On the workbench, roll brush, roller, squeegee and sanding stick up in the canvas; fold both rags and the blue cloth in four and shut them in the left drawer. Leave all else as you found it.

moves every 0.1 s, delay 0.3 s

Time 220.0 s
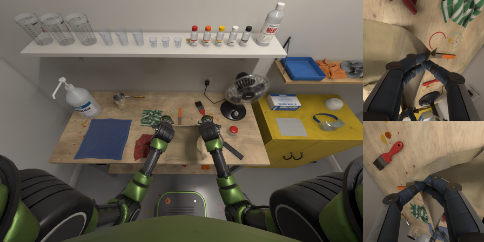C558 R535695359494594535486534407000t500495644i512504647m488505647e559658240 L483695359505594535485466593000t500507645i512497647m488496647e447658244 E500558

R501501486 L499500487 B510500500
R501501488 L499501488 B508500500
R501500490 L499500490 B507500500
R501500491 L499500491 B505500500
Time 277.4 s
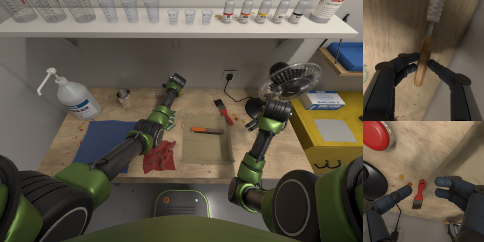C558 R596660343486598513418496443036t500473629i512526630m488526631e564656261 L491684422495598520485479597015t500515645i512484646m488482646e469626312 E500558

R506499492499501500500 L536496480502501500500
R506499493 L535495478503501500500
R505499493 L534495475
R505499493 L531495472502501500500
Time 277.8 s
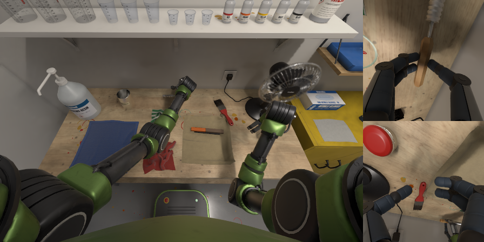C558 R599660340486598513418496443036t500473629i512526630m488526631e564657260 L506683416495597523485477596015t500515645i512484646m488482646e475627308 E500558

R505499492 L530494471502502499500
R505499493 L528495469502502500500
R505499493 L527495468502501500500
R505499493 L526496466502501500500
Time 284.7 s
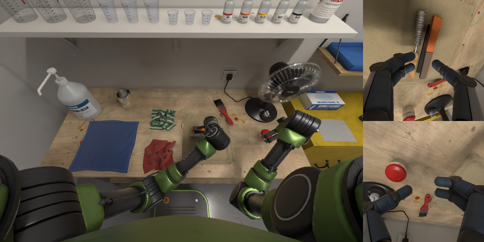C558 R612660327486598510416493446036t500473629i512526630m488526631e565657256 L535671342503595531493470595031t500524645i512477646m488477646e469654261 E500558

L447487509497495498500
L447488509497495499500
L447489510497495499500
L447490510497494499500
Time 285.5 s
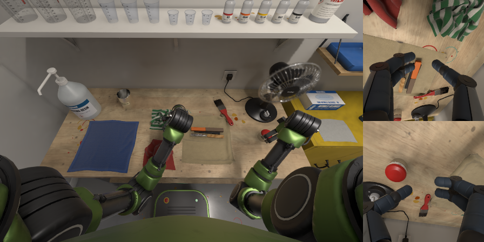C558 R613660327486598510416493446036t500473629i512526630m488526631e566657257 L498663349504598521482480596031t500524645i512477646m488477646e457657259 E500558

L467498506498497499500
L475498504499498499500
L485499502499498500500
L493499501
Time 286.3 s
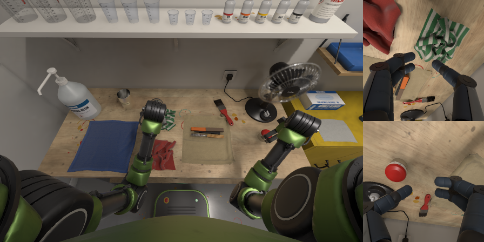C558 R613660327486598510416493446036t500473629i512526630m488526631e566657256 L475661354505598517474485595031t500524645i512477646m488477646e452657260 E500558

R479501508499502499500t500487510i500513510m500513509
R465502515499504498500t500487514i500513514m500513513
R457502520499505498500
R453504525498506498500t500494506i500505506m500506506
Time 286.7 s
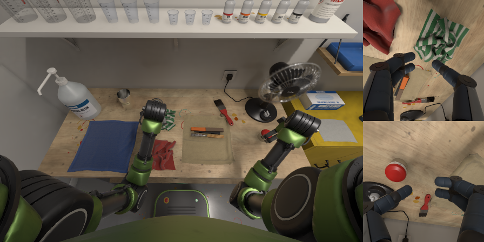C558 R612660327486598510416494446038t500472629i512527630m488527631e565657256 L475661354505598517474485595031t500524645i512477646m488477646e452657260 E500558

R453505528498506499500m500503503
R455506532498507499500
R458507535498507498500
R463508540498507498500
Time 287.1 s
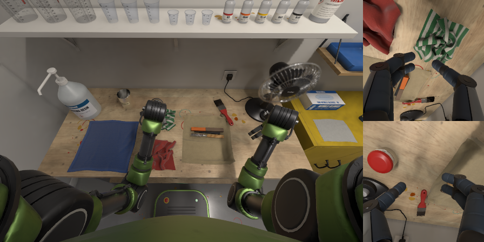C558 R599661334489599509413495451066t500458643i512541644m488541644e562657257 L475661354505598517474485595031t500524645i512477646m488477646e453657260 E500558

R468509544498506498500
R474509547498506498500
R479509549498504498500
R483509551498503497500
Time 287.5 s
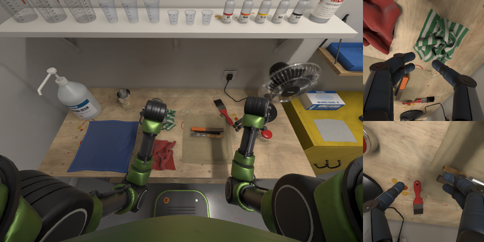C558 R584664346492599507409496459070t500456644i512543645m488543645e561656264 L475661354505598517474485595031t500524645i512477646m488477646e453657260 E500558

R485510551498503497500
R487511551498503498500
R489513551498503498500
R491516551498503498500
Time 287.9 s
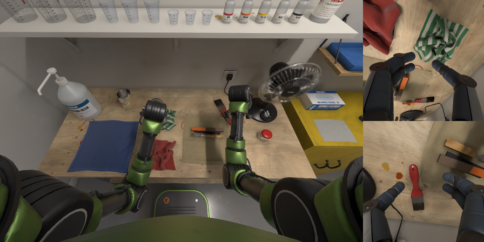C558 R576668363495600504407497464070t500456644i512543645m488543645e559652278 L475661354505598517474485595031t500524645i512477646m488477646e453657260 E500558

R493520548498503497500
R496525539
R498527529
R499525518
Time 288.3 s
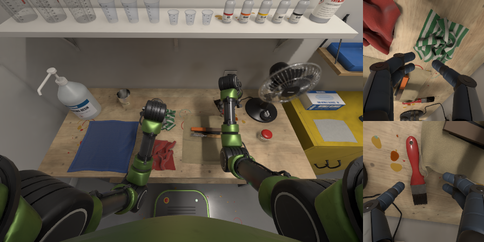C558 R572673382498600501405498468070t500456644i512543645m488543645e557644294 L475661354505598517474485595031t500524645i512477646m488477646e453657260 E500558

R500520510
R500513504
hold
hold
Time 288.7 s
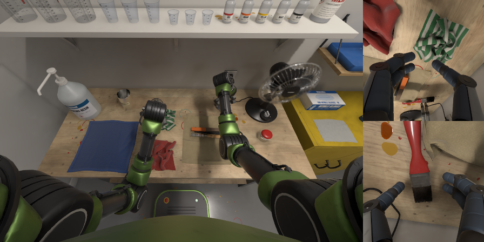C558 R571682394500600499405500469070t500456644i512543645m488543645e556638303 L475661353505598517474485595031t500524645i512477646m488477646e453657259 E500558

hold
hold
hold
hold
R501499499
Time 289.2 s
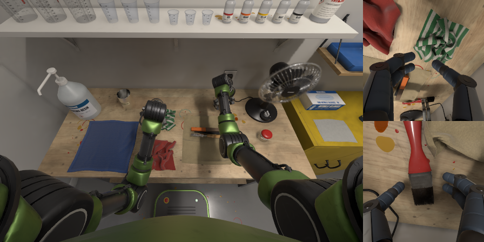C558 R571685395500600500405500469070t500456644i512543645m488543645e556637304 L475661353505598517474485595031t500524645i512477646m488477646e453657260 E500558

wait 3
Ri500501500
Rt500496502i500505502m500504502
Rt500485503i500515503m500514503
Rt500477502i500522502m500520502
Rt500479500i500521500m500525499
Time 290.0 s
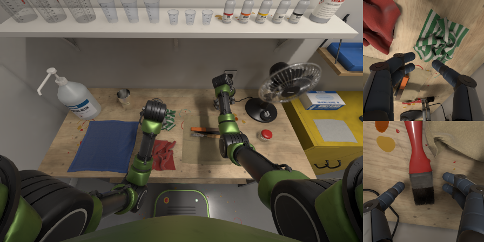C558 R571685395500600500405500469070t500456644i512543645m488543645e556637304 L475661353505598517474485595031t500524645i512477646m488477646e453657260 E500558

Rt500484499i500516499
Rt500491499i500510499
hold
hold
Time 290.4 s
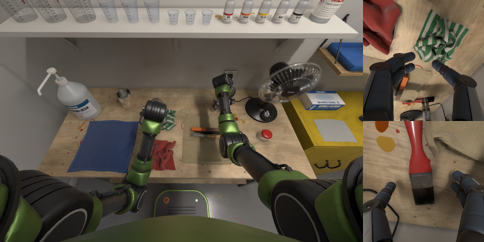C558 R571685395500600500405500469113t500434647i512564648m488564648e556637304 L475661353505598517474485595031t500524645i512477646m488477646e453657260 E500558

R500500499t500504500i500496500m500496500
R500502499t500512500i500488500m500488500
R500503499m500488500
R500503499t500510499i500490499m500489499
R500503499t500510499i500490499m500489499
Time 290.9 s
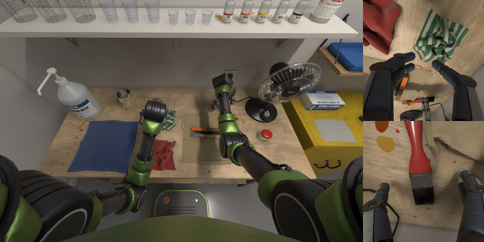C558 R571685395500600500405500469126t500426646i512573647m488572647e556637304 L475661353505598517474485595031t500524645i512477646m488477646e453657260 E500558

R500503499t500511500i500489500m500488500
R500503499t500512500i500488500m500487500
R500503499t500512500i500488500m500488500
R500503499t500510500i500490500m500495500
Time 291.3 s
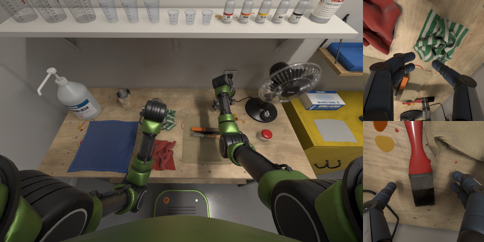C558 R571687395500600500405500469099t500441646i512558647m488557646e556637303 L475661353505598517474485595031t500524645i512477646m488477646e453657260 E500558

R500503499t500505500i500495500m500496500
R500503500i500499500
R500503500t500506500i500496500m500493500
R500503500t500503500i500498500m500498500
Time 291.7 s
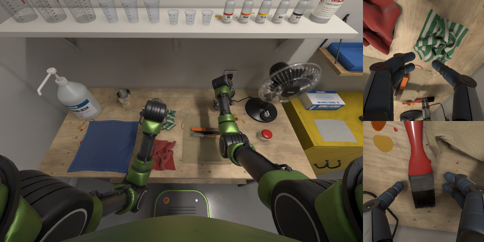C558 R571688395500600500405500469071t500455646i512544647m488543646e556637303 L475661353505598517474485595031t500524645i512477646m488477646e453657260 E500558

R500503499t500508499i500493500m500494500
R500503499t500498500i500501500m500502500
R500503499i500501500
R500502499
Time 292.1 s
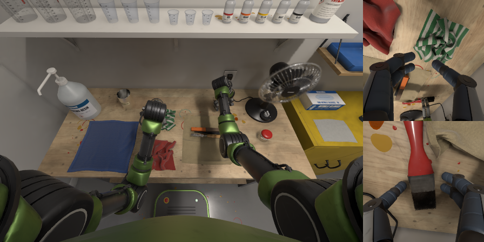C558 R572690396500600500405500469062t500460646i512541647m488539646e556637304 L475661353505598517474485595031t500524645i512477646m488477646e453657260 E500558

hold
Ri500501500
hold
hold
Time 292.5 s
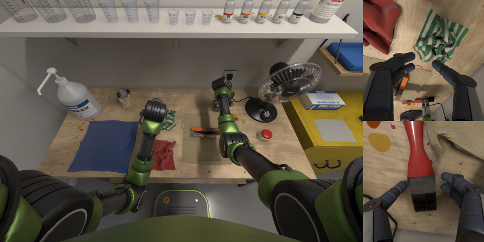C558 R572691396500600500405500469064t500459646i512540647m488540646e556637304 L475661353505598517474485595031t500524645i512477646m488477646e453657260 E500558

Rt500505500i500495500m500495500
hold
Rt500505500i500495500m500495500
Rt500505500i500495500m500495500
Rt500505500i500495500m500495500
Rt500505500i500495500m500495500
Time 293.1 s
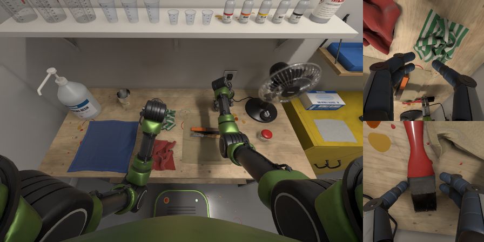C558 R572691396500600500405500469057t500462646i512537647m488537646e556637304 L475661353505598517474485595031t500524645i512477646m488477646e453657260 E500558

Rt500505500i500495500m500495500
R500499499t500500499i500495500m500501500
Rt500507498i500495499m500495499
Rt500515496i500490498m500489498
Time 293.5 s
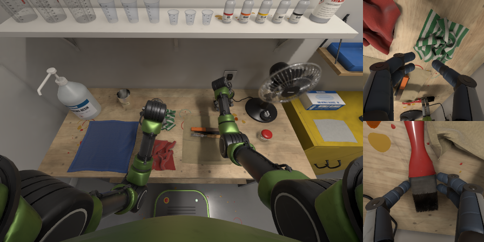C558 R572691396500600500405500469049t500466646i512532647m488533646e556637304 L475661353505598517474485595031t500524645i512477646m488477646e453657260 E500558

Rt500522494i500485496m500484496
Rt500520495
Ri500484496
Rm500484497
hold
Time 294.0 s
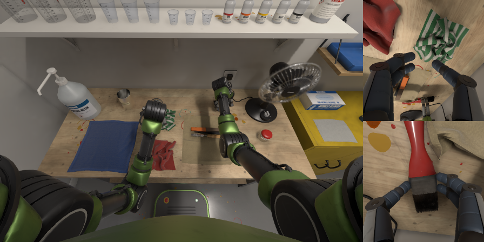C558 R572691396500600500405500469045t500469645i512531647m488531646e556637304 L475661353505598517474485595031t500524645i512477646m488477646e453657260 E500558

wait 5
R501496499
R502493500
R503489500
R502486501500499500500
R501483500
R501483500500498500500
R500484500500498500500
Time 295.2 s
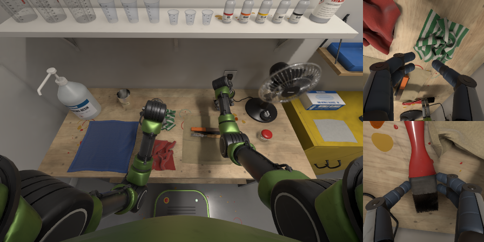C558 R572689396500600500405500469045t500469645i512531647m488531646e557637304 L475661353505598517474485595031t500524645i512477646m488477646e453657260 E500558

R500486499500497500500
R500489499
R500492499
R500495499
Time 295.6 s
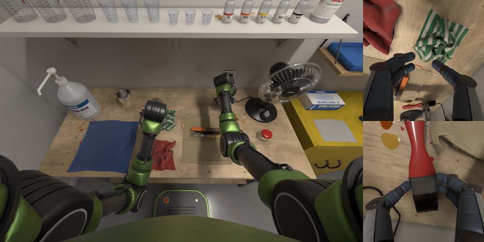C558 R573684396500600500405500467045t500469645i512531647m488531646e557637304 L475661353505598517474485595031t500524645i512477646m488477646e453657260 E500558

hold
hold
hold
R495498495500497500500 L499499498
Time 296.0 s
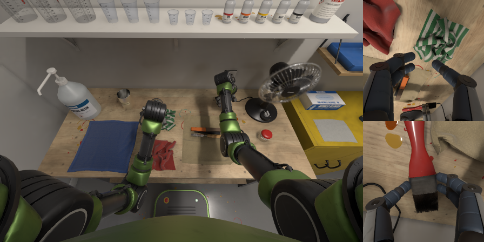C558 R573681396500600500406500466045t500469645i512531647m488531646e557637304 L475661353505598517474485595031t500524645i512477646m488477646e453657260 E500558

R491498491500493500500 L498499498
R485497485500489500500 L496499498
R482497481500486500500 L495500498
R479497479500484500500 L495500497
R479497478500483500500 L495500497
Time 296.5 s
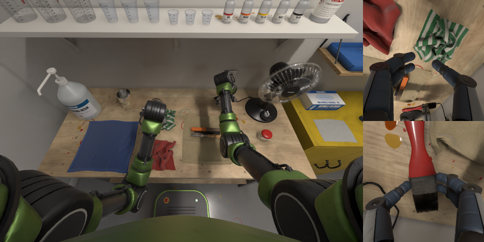C558 R571681395500600500407500463045t500469645i512531647m488531646e556638303 L475660353505598517474485595031t500524645i512477646m488477646e452657259 E500558

R479497478500483500500 L495499498499500500500
R479498477500483500500 L495499498
R479498477500484500500 L495499498
R480498477500484500500 L495500498
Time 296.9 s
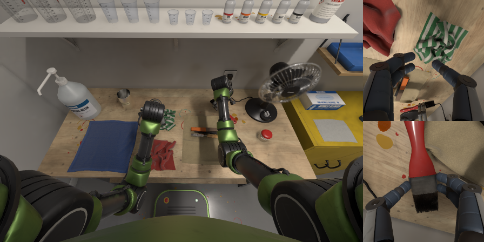C558 R565680389500600500416500446045t500469645i512531647m488531646e555643295 L473661353505598517474485595031t500524645i512477646m488477646e452657259 E500558

R480498477500483500500 L494500498
R479499476500483500500 L494499498
R479500475500483500500 L495499498
R479500475500484501500 L495499498499500500500
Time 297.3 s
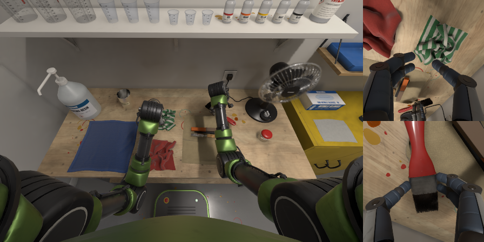C558 R558680381500600500428500431045t500469645i512531647m488531646e553648286 L472661353505599516474486595031t500524645i512477646m488477646e452657259 E500558

R480499475500484501500 L495499498
R480499475499484500500 L495499498
R479500474499483500500 L495499498
R480500474500483500500 L495500497
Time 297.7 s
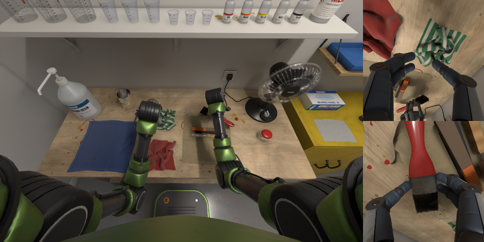C558 R550680373500600500444500417045t500469645i512531647m488531646e553652277 L470661352505599516474486595031t500524645i512477646m488477646e451657258 E500558

R480500473500483500500 L495500497
R481500473500484500500 L495500497
R481500472500484500500 L495499498499500500500
R483500472500484501500 L495499498
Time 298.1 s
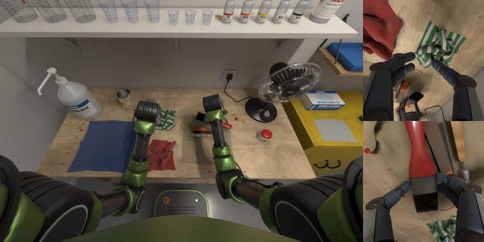C558 R543680364500600500462500408045t500469645i512531647m488531646e553655269 L468661352505599515473487596031t500524645i512477646m488477646e451657258 E500558

R485502474500485501500 L496499498
R488504478500487500500 L497500498
R491505482500490500500 L497500498
R493504486499493500500
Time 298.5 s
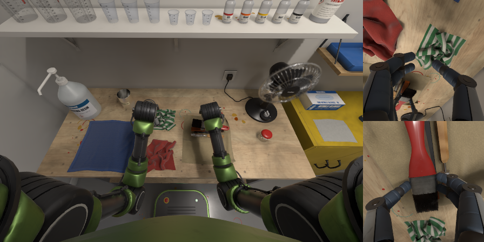C558 R537680355500600500481500402045t500469645i512531647m488531646e553657260 L466661352505599514474487596031t500524645i512477646m488477646e451657258 E500558

hold
R499501496
hold
L500499499
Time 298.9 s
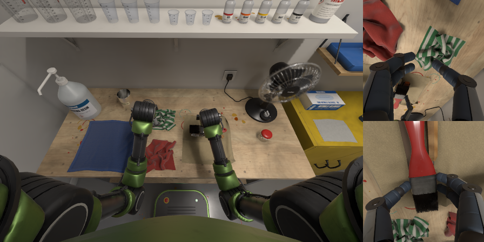C558 R533682349500600500495500400045t500469645i512531647m488531646e555658254 L465661351505599514473488596031t500524645i512477646m488477646e450657258 E500558

hold
Rm500483496
hold
hold
L501500499
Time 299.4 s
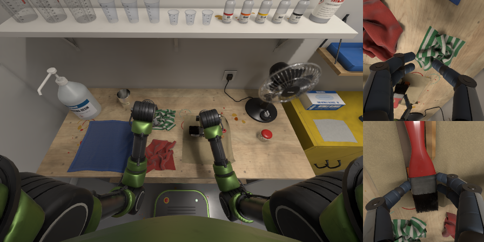C558 R533682348500600499496499400045t500469645i512531647m488531646e555658253 L465661351505599514474488596031t500524645i512477646m488477646e450657258 E500558

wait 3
R499502499
R499504499
R499506499
R499506499
R499506499
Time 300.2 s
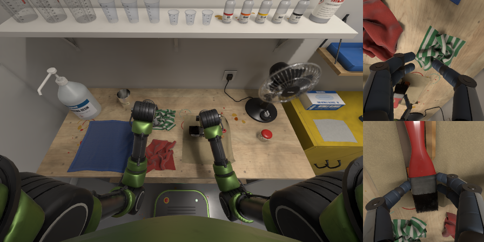C558 R533682348500600500495500400045t500469645i512531647m488531646e555658253 L465661351505599514474488596031t500524645i512477646m488477646e450657258 E500558

R499505499
R499503499
R500501499501499500500
R500500499
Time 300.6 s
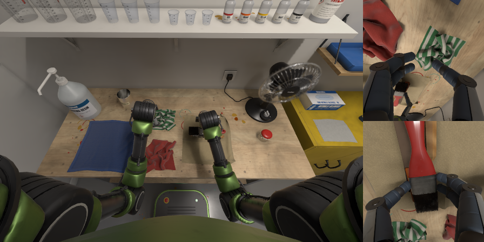C558 R532685348500600499495499400045t500469645i512531647m488531646e555658253 L465661351505599514474488596031t500524645i512477646m488477646e450657258 E500558

hold
hold
L500499499
hold
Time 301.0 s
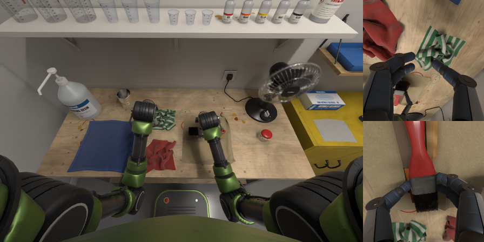C558 R532686348500600500496500400045t500469645i512531647m488531646e555658252 L465661351505599514474488596031t500524645i512477646m488477646e450657258 E500558

R500500499t500518496i500483495
R500501499
hold
hold
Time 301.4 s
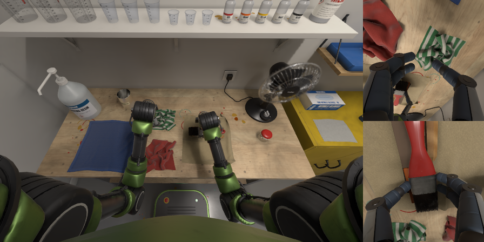C558 R532686348500600500496500400045t500469645i512531647m488531646e555658252 L465661351505599514474488596031t500524645i512477646m488477646e450657258 E500558

hold
hold
Rt500514497i500488497m500488497
Rt500505499i500496499m500496499
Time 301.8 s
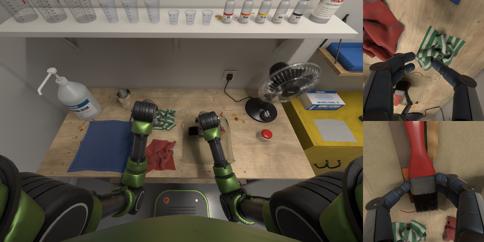C558 R532686348500600500496500400045t500468645i512530646m488531646e555658252 L465661351505599514473488596031t500524645i512477646m488477646e450657258 E500558

R500500498t500499500i500501500m500501500
Rt500498500i500502500m500502500
R500499499t500497500i500503500m500503500
Rt500496500i500504500m500504500
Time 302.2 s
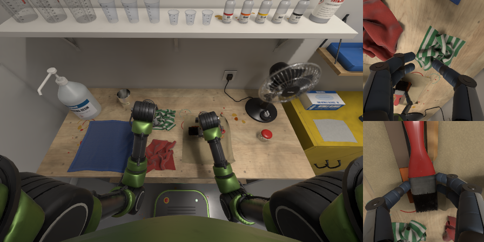C558 R532686348500600500496500400046t500468645i512530646m488531646e555658252 L465661351505599514474488596031t500524645i512477646m488477646e450657258 E500558

Rt500493500i500508500m500507500
Rt500495500
hold
hold
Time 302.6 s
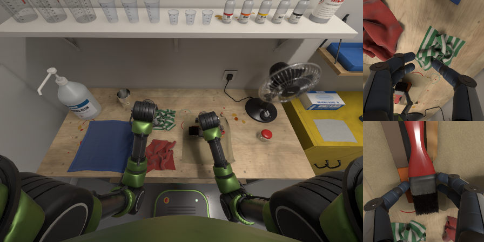C558 R532686348500600500496500400052t500464645i512533646m488534646e555658252 L465661351505599514474488596031t500524645i512477646m488477646e450657258 E500558

hold
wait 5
R501491499 L502501502499501500500
R501480499500501500500 L505502506499502501500
R501468502501502500500 L509505514498503502500
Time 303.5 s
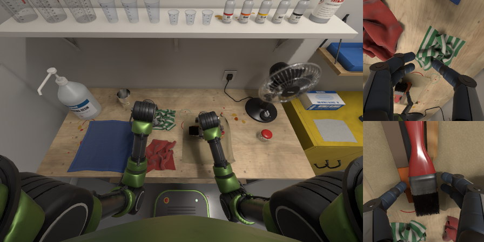C558 R532686348500600500496500400063t500459645i512540646m488540646e555658252 L465661351505599514473488596031t500524645i512477646m488477646e450657258 E500558

R500461506502503500500 L512507519498504503500
R496461515504504500500 L513508521498504503500
R493466525505505500500 L512507520498504503500
R490475530505505500500 L511506517
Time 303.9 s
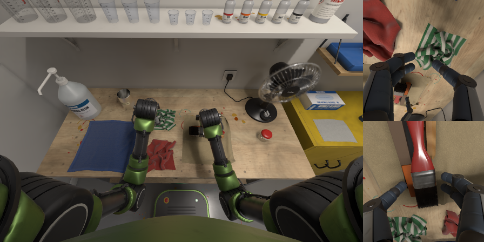C558 R532678348500600501495501400063t500459645i512540646m488540646e555658254 L467662355504599512476489596031t500524645i512477646m488477646e451657260 E500558

R490483530504505500500 L508505513499502502500
R491489524 L506503509499502501500
R494493518502502500500 L504502505
R497496510
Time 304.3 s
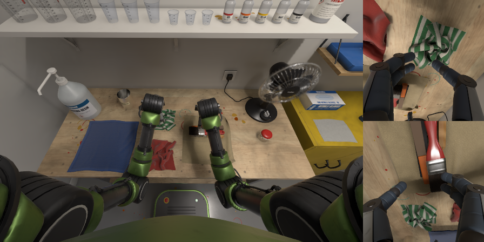C558 R530667357500600506489506401063t500459645i512540646m488540646e551656263 L471665361501600509480491598031t500524645i512477646m488477646e453655267 E500558

hold
hold
hold
R500500499 B500499500
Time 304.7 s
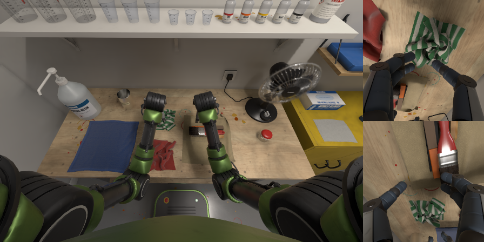C558 R528665363500600508487508401063t500459645i512540646m488540646e549654270 L473666363500600509482492598031t500524645i512477646m488477646e455655269 E500558

B499492500
B497479501
L503499499500500501500 B495464501
B494453501
B493446501
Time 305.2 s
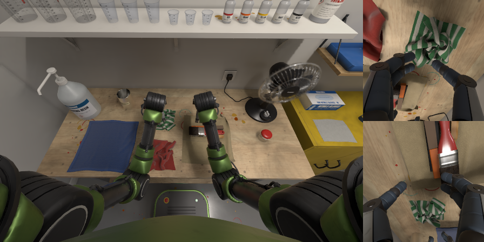C558 R528665363501600508487508401063t500459645i512540646m488540646e550654270 L473666363501600509482492598031t500524645i512477646m488477646e456655269 E500558

B493444502
B494447502
B495455501
B495466501
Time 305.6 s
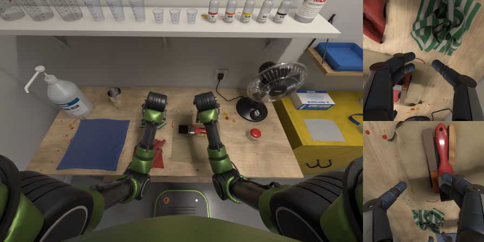C558 R529665363500600508487508401063t500459645i512540646m488540646e550654270 L474666363500600509482492598031t500524645i512477646m488477646e455654270 E500558

B497480501
hold
hold
hold
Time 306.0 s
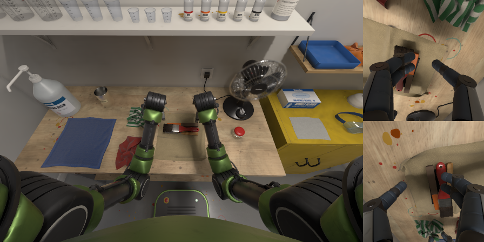C558 R527666364500600508487508401063t500459645i512540646m488540646e547654270 L472666364499600508482492598031t500524645i512477646m488477646e452655270 E500558

hold
hold
hold
hold
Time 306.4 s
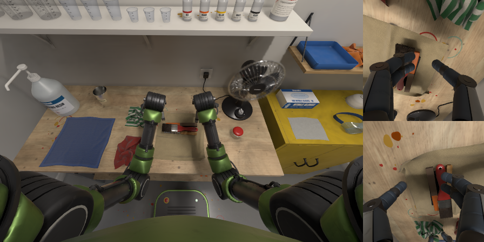C558 R528665364500600508487508401063t500459645i512540646m488540646e550654270 L473666364500600508482492598031t500524645i512477646m488477646e455655269 E500558

hold
hold
R497501503t500503500i500497500m500498500 L499501504500501500500t500499500i500501500m500501500
R495503507499499500500t500511500i500489500m500489500 L501503508499502500500t500496499i500503499m500503499
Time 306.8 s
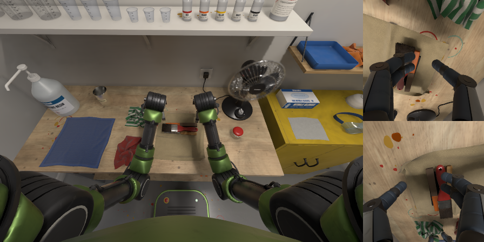C558 R528665363500600508487508401063t500459645i512540646m488540646e548654270 L473666364500600509482492598031t500524645i512477646m488477646e454655270 E500558

R493507513t500512500i500488500m500488500 L502507514499503500500t500499500i500501500m500501500
R491509517498498500500t500512500i500488500m500488500 L502510518498503500500t500494498i500505499m500505499
R490512518498498500500t500501500i500499500m500499500 L502512520498504500500t500501501i500500501m500500501
R490513518498497500500t500509498i500493499m500493499 L502512520498505500500
